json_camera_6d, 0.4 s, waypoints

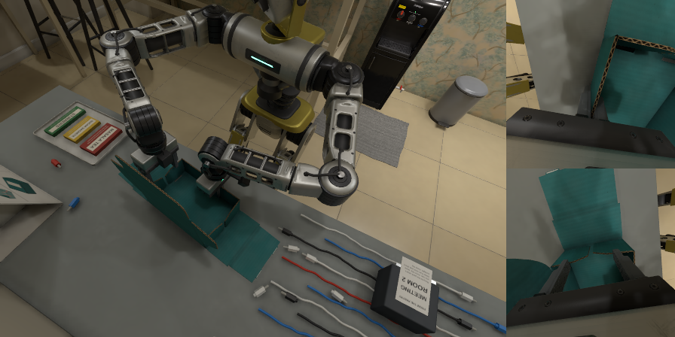R -261 13 747, -9 57 81, 59 -63 51, 79. L -107 73 795, -6 54 84, -59 66 -46, 3. Base. Camera 1579, 8 -55 -83
{"right": {"position": [-0.261, 0.013, 0.747], "rotation": [-0.801, -0.529, 0.280, 0.591, -0.626, 0.509], "gripper": 0.079}, "left": {"position": [-0.107, 0.073, 0.795], "rotation": [0.801, 0.530, -0.277, -0.595, 0.656, -0.464], "gripper": 0.003}, "base": [0.000, 0.000, 0.000]}

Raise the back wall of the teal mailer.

{"right": {"position": [-0.260, 0.018, 0.759], "rotation": [-0.804, -0.525, 0.278, 0.590, -0.644, 0.487], "gripper": 0.067}, "left": {"position": [-0.109, 0.084, 0.810], "rotation": [0.798, 0.531, -0.283, -0.600, 0.659, -0.454], "gripper": 0.000}, "base": [0.000, 0.000, 0.000]}
